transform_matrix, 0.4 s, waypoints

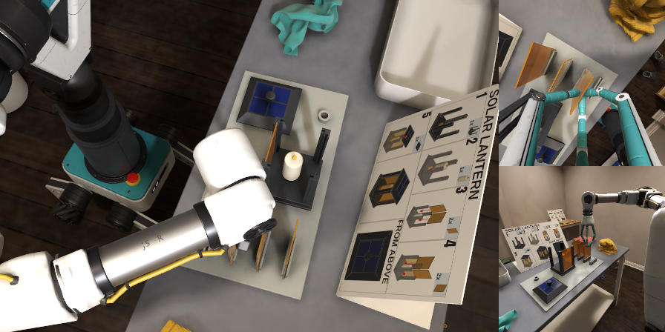R 516 -201 136, 0 0 -100, -99 -14 0, 5, tips 0 -10 200, 8 5 200, -5 4 200. Camera 644 -431 1027, -15 36 -92, 91 40 1
matrix: 0.137 -0.991 -0.001 0.516 -0.991 -0.137 -0.001 -0.201 0.001 0.001 -1.000 0.136; gripper: 0.005; thumb: 0.000 -0.010 0.200; index: 0.008 0.005 0.200; middle: -0.005 0.004 0.200

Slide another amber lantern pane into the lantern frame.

matrix: 0.137 -0.991 0.001 0.516 -0.991 -0.137 -0.001 -0.201 0.001 -0.001 -1.000 0.138; gripper: 0.020; thumb: 0.000 0.011 0.191; index: -0.016 -0.010 0.188; middle: 0.018 -0.010 0.188
